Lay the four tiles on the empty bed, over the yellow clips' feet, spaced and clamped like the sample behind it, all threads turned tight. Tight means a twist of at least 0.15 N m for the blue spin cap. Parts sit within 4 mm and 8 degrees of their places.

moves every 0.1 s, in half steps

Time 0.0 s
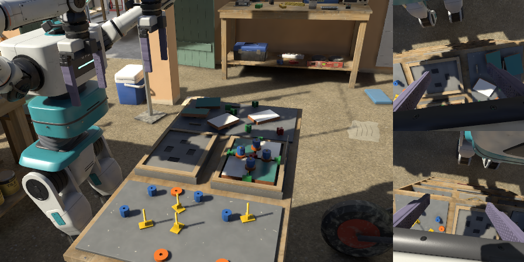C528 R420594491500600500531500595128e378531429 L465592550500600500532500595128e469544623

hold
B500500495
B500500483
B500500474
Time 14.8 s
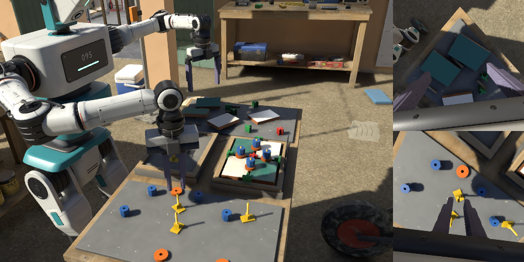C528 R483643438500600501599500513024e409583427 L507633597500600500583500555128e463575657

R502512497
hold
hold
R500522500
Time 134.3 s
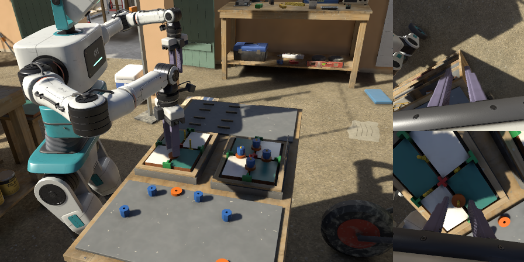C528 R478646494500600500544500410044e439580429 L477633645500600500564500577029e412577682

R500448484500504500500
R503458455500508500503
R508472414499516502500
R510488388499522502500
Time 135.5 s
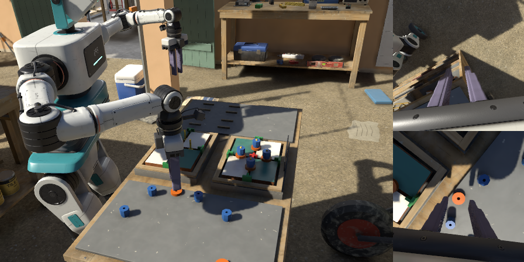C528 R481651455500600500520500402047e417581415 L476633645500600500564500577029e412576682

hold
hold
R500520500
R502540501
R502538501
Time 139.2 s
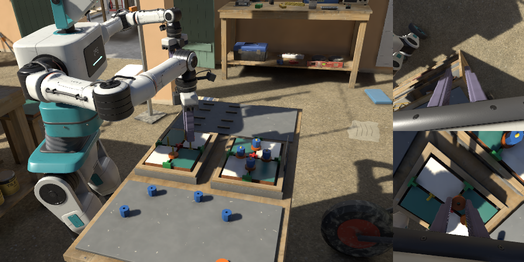C528 R492642505500600500520500402031e450578442 L477633645500600500564500577029e412576682

hold
R500500500500500500500
hold
R503502499
R502504501
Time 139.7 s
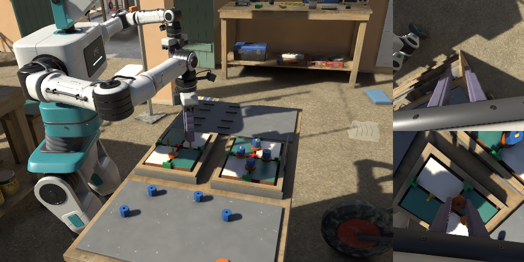C528 R492642505500600500519500402031e450578442 L477633645500600500564500577029e412576682

R500508500
R500512500
R500522500
R500530500
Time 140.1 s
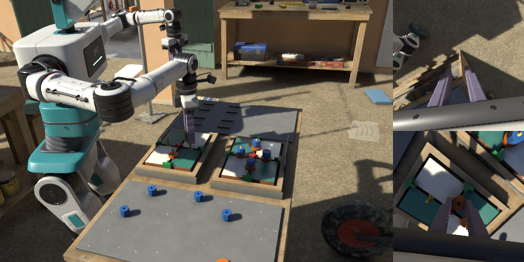C528 R492645505500600500519500402031e450579442 L476633645500600500564500577029e412576682

R500532500
R500530500
R500522500
R500512500
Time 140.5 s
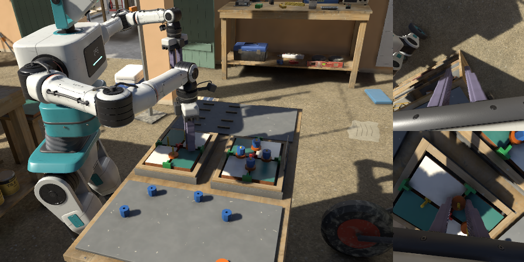C528 R492651505500600500519500402031e450582443 L477633645500600500564500577029e412576682

hold
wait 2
R500500500500500500513
hold
hold
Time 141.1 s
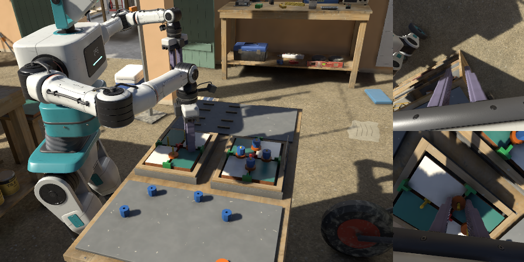C528 R492652505500600500519500402031e450582443 L477633645500600500564500577029e412576682

hold
hold
hold
R500486500
R501462498
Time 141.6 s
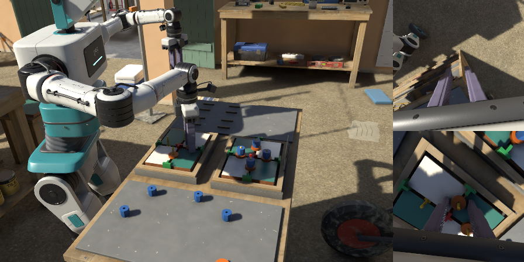C528 R492651505500600500519500402044e450582442 L477633645500600500564500577029e412576682

R503442483500502500503
R505434459501508498500
R511438430499514497500
R514450404500518496500
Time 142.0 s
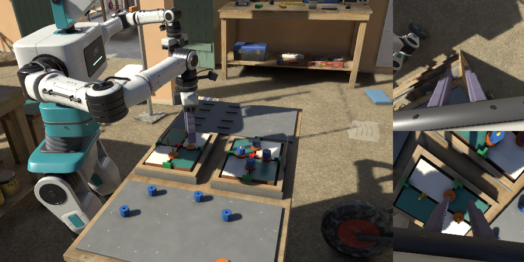C528 R493637496502600500513500401047e446576437 L477633645500600500564500577029e412576682

R516462389500520496500
R519472384500522496500
R520480382500524496500e449492456
R519486381499522495500e452490463
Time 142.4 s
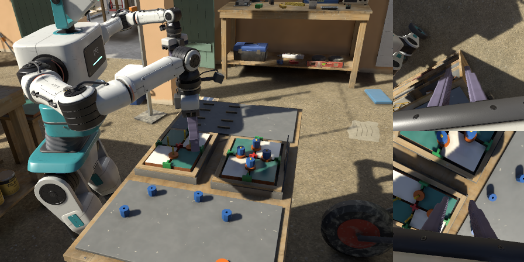C528 R497631471505600500497501400047e435574426 L477633645500600500564500577029e412576682

R519490381498522496500
R520494379498524496500
R520498379499524495500
R520504379499522495500
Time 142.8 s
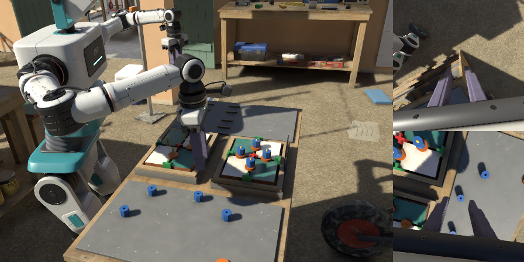C528 R502629445508600499479501402047e426574420 L477633645500600500564500577029e412576682

R520508379497522494500
R520510379497524494500
R519514381496524495500
R519520381496522495500
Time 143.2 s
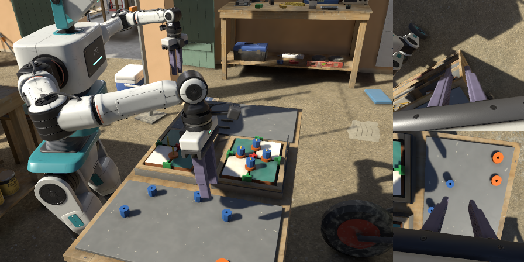C528 R506631418511599496462500407047e424576419 L477633645500600500564500577029e412576682

R519530384496522495500
R518538386496522495500
R516548401496518495500
R513558422496514495500
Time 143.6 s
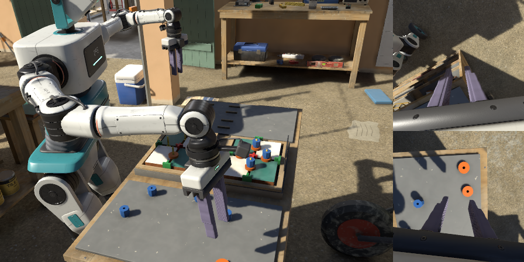C528 R509640394513599493448500414047e429578421 L477633645500600500564500577029e412576682

R511558449498510496500
R507548476
R505530496
R502512501
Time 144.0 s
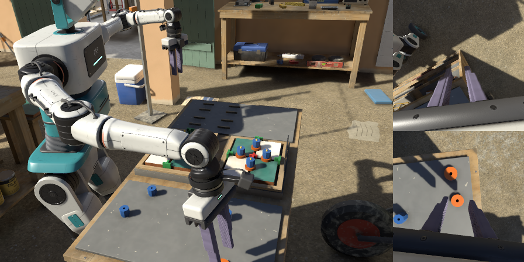C528 R510650387514599491445501417047e432582424 L477633645500600500564500577029e412576682

R502502501498500499500
hold
R500500500
hold
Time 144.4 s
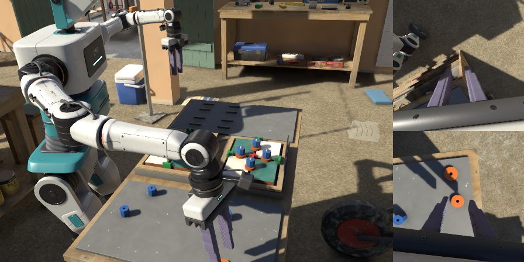C528 R510650387515598491445500417047e432582424 L477633645500600500564500577029e412576682

R500512500
R502532501
R502540501
R502532501
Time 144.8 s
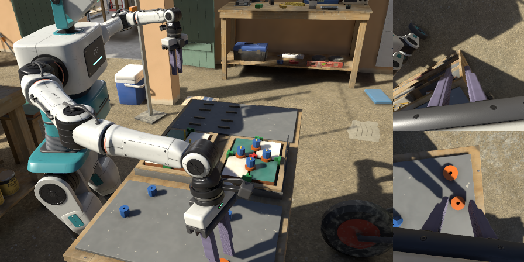C528 R510656387515598491445500417047e432585424 L477633645500600500564500577029e412576682

R502520501
R502514501
R500508500
hold
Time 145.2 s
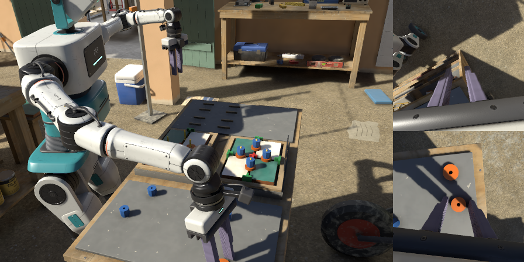C528 R511659387515598491445500417047e433586425 L477633645500600500564500577029e412576682

hold
R500500500500500500460
R500500500500500500460
R500500500500500500460
hold
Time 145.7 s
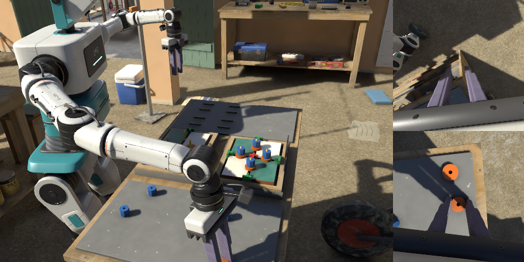C528 R511659387515598491445500417033e433586425 L477633645500600500564500577029e412576682

R500500500500500500490
R500500500500500500490
R500500500500500500490
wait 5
R498478508
R495454520
R486444547e460466470
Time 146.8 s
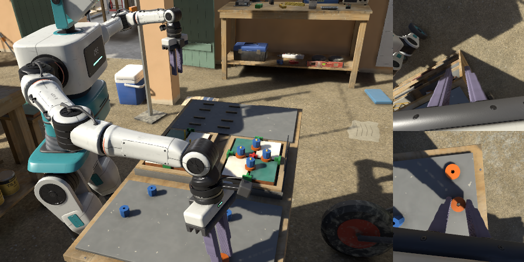C528 R510654389515598490445500417033e430584423 L477633645500600500564500577029e412576682

R476448576e446470466
R469458596
R465464607
R464472613
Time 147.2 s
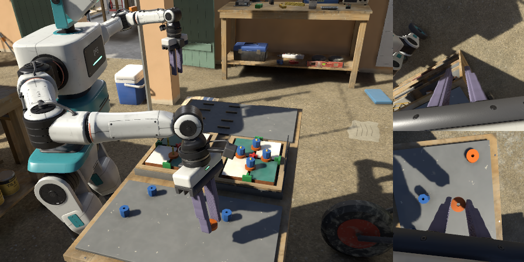C528 R504644408515598490445500417033e419579416 L477633645500600500564500577029e412576682

R465476616
R466482617
R466486617
R466488617
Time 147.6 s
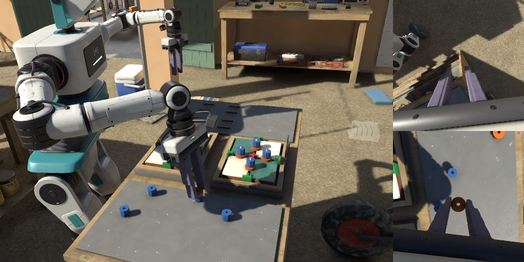C528 R496640433515598490445500417033e416579415 L477633645500600500564500577029e412576682

R466490617
R465492619e529490514
R465494619
R465494619
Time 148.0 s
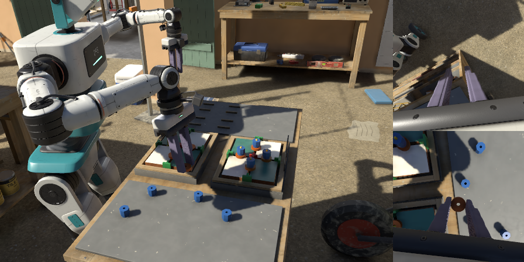C528 R489638459515598490445500417033e421577417 L477633645500600500564500577029e412576682

R465496616
R465500616
R465502616
R466502617e571494558
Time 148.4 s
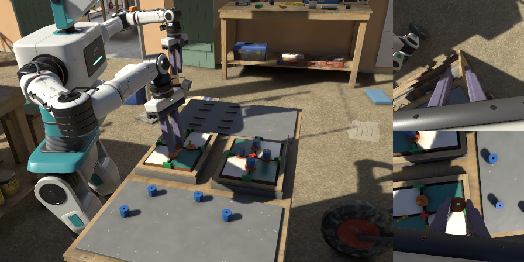C528 R481638485515598490445500417033e435577426 L477633645500600500564500577029e412576682

R466504614502502501500e569490564
R469506600
R475510583
R483512557
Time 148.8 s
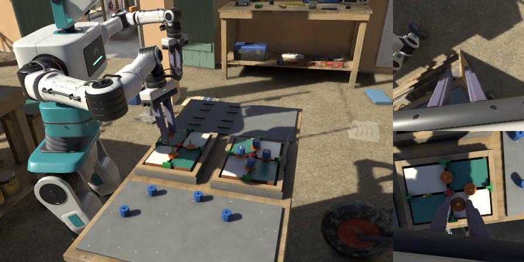C528 R474639507515598490444500417033e448576440 L477633645500600500564500577029e412576682

R491516532
R496512514
R500506504
hold
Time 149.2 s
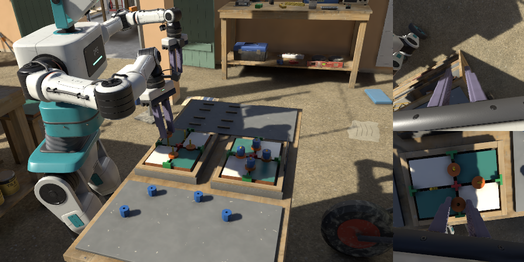C528 R473641511515598490444500417033e451577443 L477633645500600500564500577029e412576682

hold
R501502498
R501504498500498500500
R500508500
R500514500
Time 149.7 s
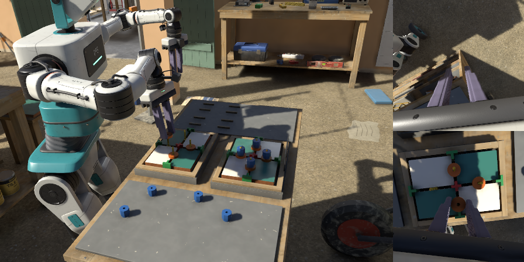C528 R473642511515598491445500417033e451578443 L477633645500600500564500577029e412576682

R500522500
R500530500
R500532500
R500530500
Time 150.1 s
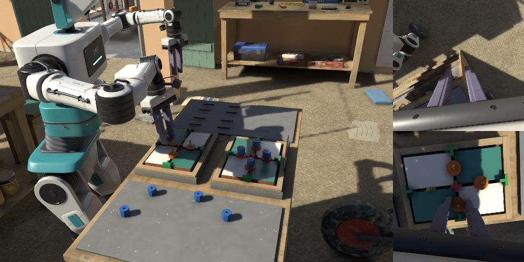C528 R473648511515598491445500417033e451581443 L477633645500600500564500577029e412576682

R500520500
R500510500
R500504500
hold
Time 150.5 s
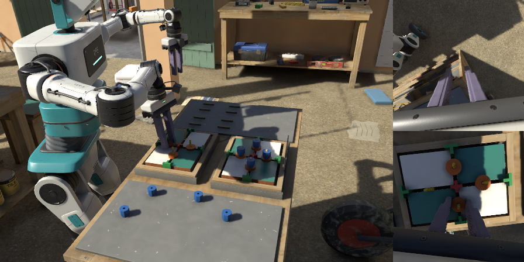C528 R473651511515598491445500417033e451582443 L477633645500600500564500577029e412576682

hold
R500500500500500500511
hold
hold
hold
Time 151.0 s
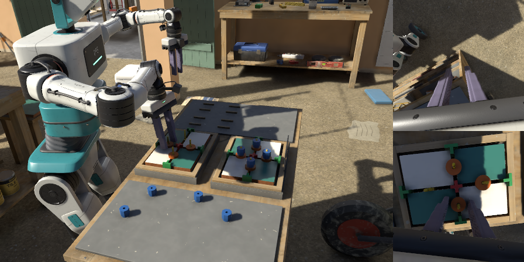C528 R473651511515598491445500417044e451582443 L477633645500600500564500577029e412576682

hold
hold
R500486500
R501460498
R508436482498500499503
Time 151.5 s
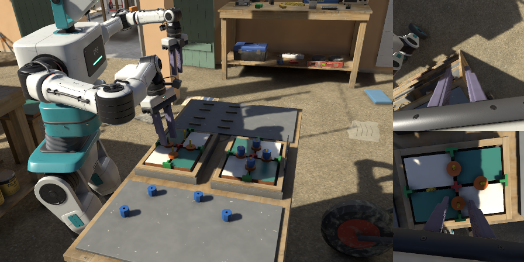C528 R473645510515598491445500417044e451581443 L477633645500600500564500577029e412576682

R519426456
R531432428499500497500
R540444403498500496500
R548458391496500495500e439478439
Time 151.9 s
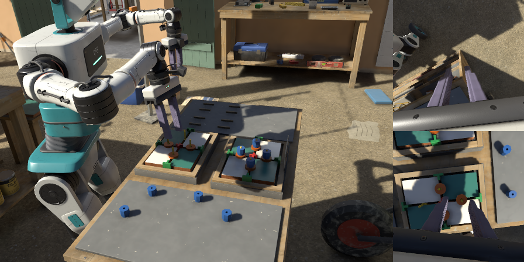C528 R480633496517598490445501417047e442574433 L477633645500600500564500577029e412576682

R550468388496500495500
R551476386496500495500
R552482384496502495500
R551486381494502494500
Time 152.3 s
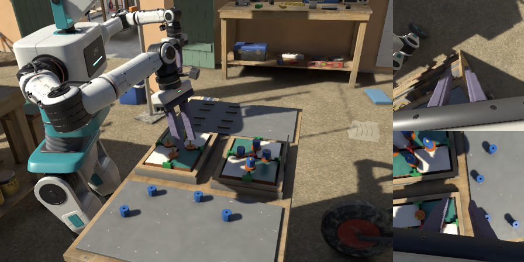C528 R492627468520597487444501417047e430573422 L477633645500600500564500577029e412576682

R550490383494500494500
R550496383496500495500
R553500382497500494500
R553502382495500493500
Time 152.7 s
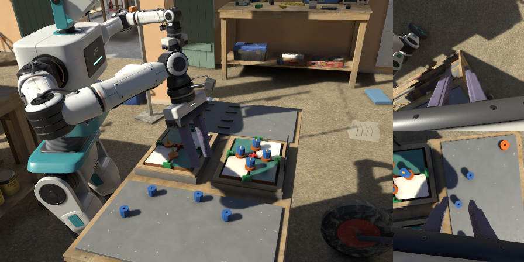C528 R503626442524596485444501417047e422575418 L477633645500600500564500577029e412576682

R553504382495500493500e490502494
R552510384494500494500e498498499
R552514384494500494500
R553520385495498493500
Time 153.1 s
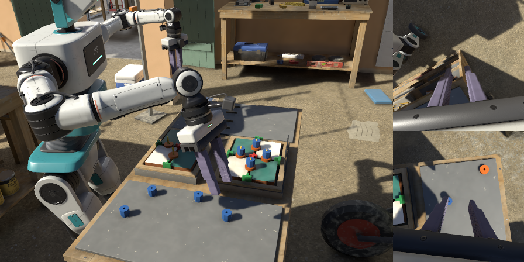C528 R514628416527595482444500417047e422575418 L477633645500600500564500577029e412575682

R552524387495498493500
R551532389495500493500
R552542391
R546554406496500495500
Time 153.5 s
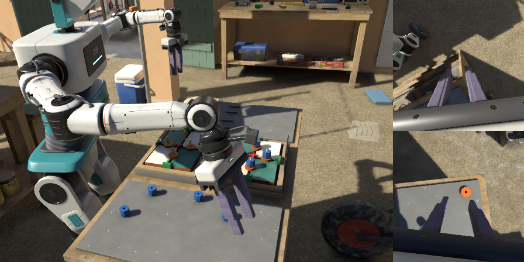C528 R524636391530593481445501417047e430578422 L476633645500600500564500577029e412575682

R538564427494500494500
R526564452
R515552479
R507534495
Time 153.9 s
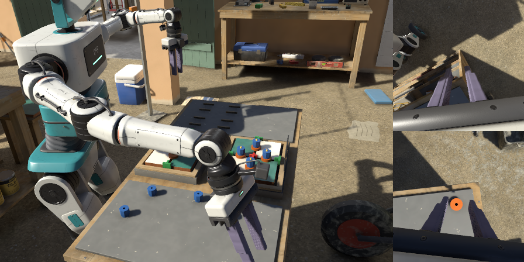C528 R528648382532592479445500417047e439583430 L477633645500600500564500577029e412575682

hold
R503504502
hold
hold
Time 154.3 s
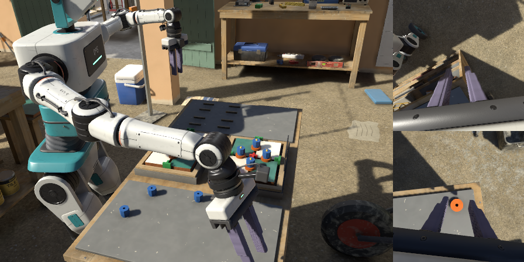C528 R529649382532592478445500417047e440584430 L477633645500600500564500577029e412575682

R502520504
R503540502
R502540501
R502526501
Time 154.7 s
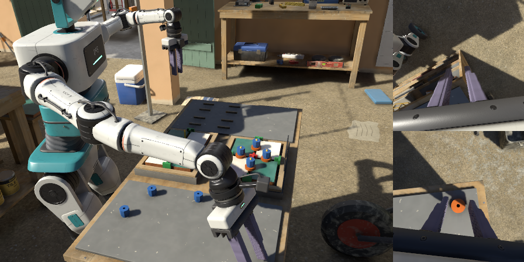C528 R529656383532592478445500417047e441587432 L477633645500600500564500577029e412575682

R500514500
R500510500
hold
hold
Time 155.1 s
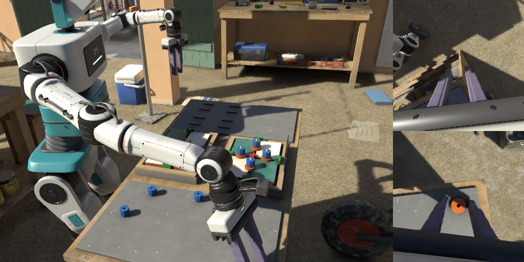C528 R529658383532592478445500417047e442588433 L477633645500600500564500577029e412575682

R500500500500500500460
R500500500500500500460
R500500500500500500460
R500500500500500500460
hold
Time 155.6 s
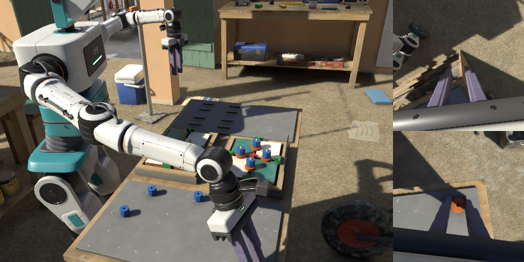C528 R529658383532592478445500417031e442588433 L477633645500600500564500577029e412575682

hold
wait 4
R498476508
R495454520
R487450541
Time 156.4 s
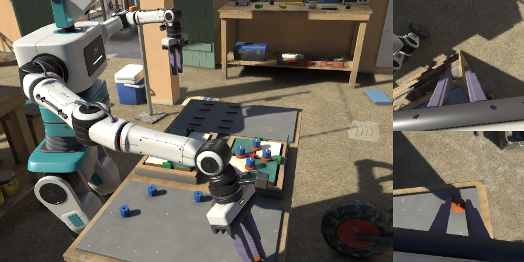C528 R529653385532592478445500417031e438586429 L477633645500600500564500577029e412575682

R480458562
R475462578
R471466597
R468470611
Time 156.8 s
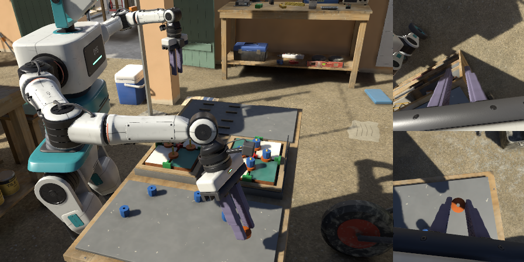C528 R524644402533592478445500417031e427582420 L477633645500600500564500577029e412575682

R465476616
R464480618
R465484619
R468486618
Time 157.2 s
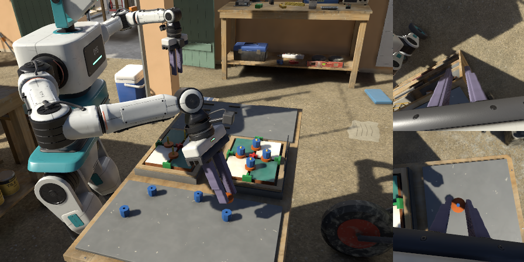C528 R516640427533592478444500417031e423580418 L476633645500600500564500577029e412575682

R467488620
R465492619
R465492619
R467494620
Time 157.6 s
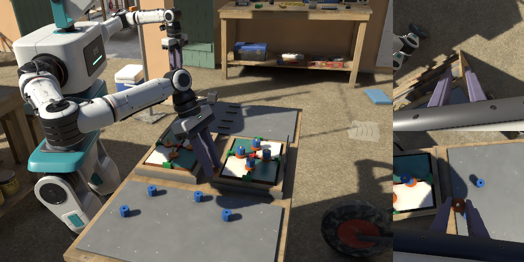C528 R508637452533592478444500417031e428580421 L476633645500600500564500577029e412575682

R467496620e550492534
R465498619e554488539
R464496618e558494548
R465498616e562500557
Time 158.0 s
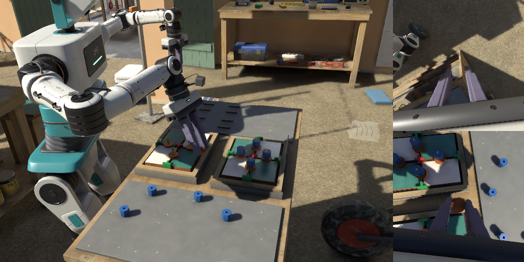C528 R501636478533592478445500417031e439579430 L476633645500600500564500577029e412576682

R466500617e565500568
R466502617e564500577
R466506617e557494584
R468508611e550468585
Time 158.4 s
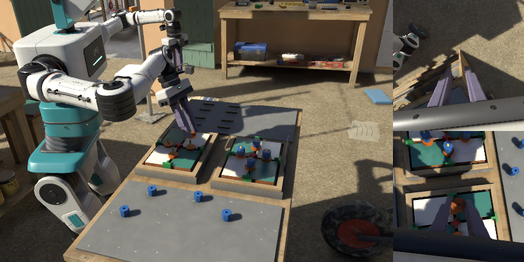C528 R493637504533592478445500417031e453578446 L477633645500600500564500577029e412576682

R470510594e538466578
R478510573
R487516546
R494516522
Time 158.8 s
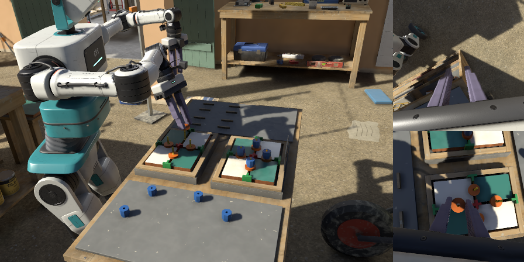C528 R488639521532592478444500417031e459575461 L477633645500600500564500577029e412577682

R496510507
hold
R500500500
hold
hold
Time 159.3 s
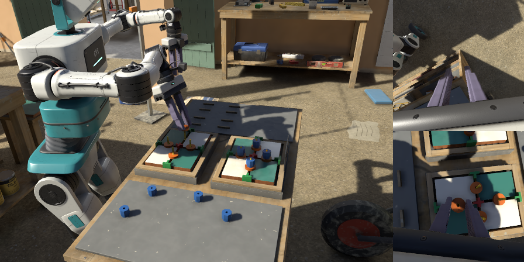C528 R488641522532592478445500417031e460576461 L477633645500600500564500577029e412577682

R500504500
R502508501
R502510501
R500514500
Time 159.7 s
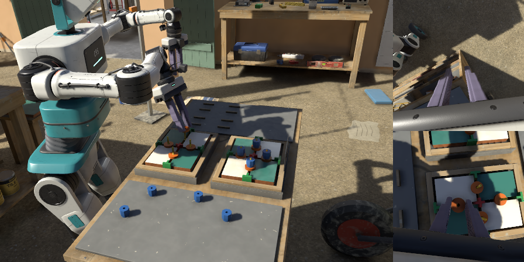C528 R488642522532592478445500417031e460576462 L477633645500600500564500577029e412577682

R500524500
R500530500
R500532500
R500528500
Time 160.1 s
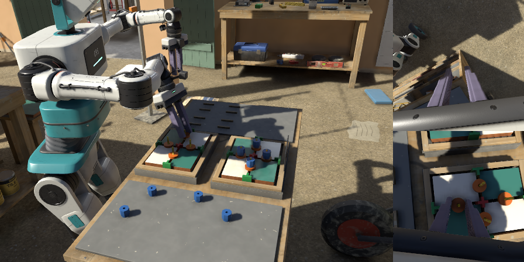C528 R488649522532592478445500417031e460580462 L477633645500600500564500577029e412577682

R500518500
R500510500
hold
hold
R501500498500502500513
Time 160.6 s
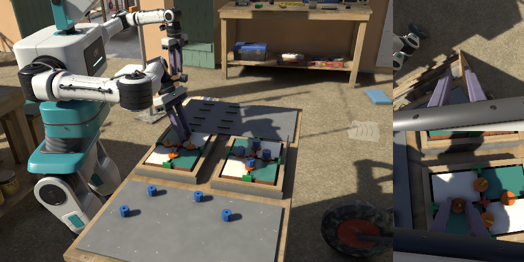C528 R488651522532592478445500417031e460581462 L477633645500600500564500577029e412577682

hold
hold
hold
hold
